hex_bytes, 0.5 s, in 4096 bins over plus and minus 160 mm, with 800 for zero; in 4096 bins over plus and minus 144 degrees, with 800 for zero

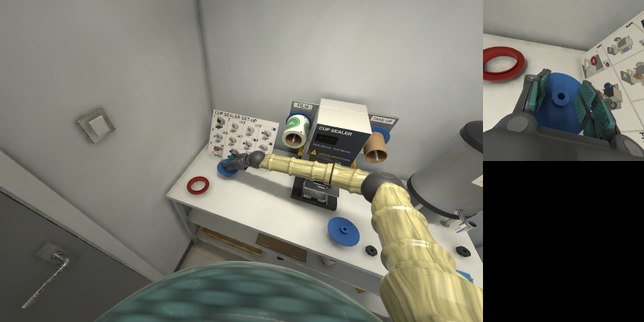R -78 742 711, -68 57 46, 56 0 83, 56. Base. Camera 842, 0 72 70, 100 0 0

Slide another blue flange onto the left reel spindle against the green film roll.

8098038047FF7FA7FDFFF800800800
